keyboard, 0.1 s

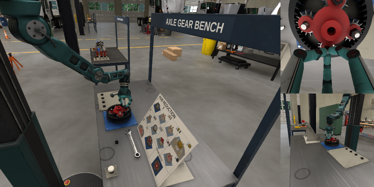R -99 613 906, 3 100 3, 5 -3 100, 5, tips 0 -9 148, 10 6 150, -10 6 150. Base. Camera 708, 1 49 87, 100 -2 0

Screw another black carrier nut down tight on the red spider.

> e12 z27
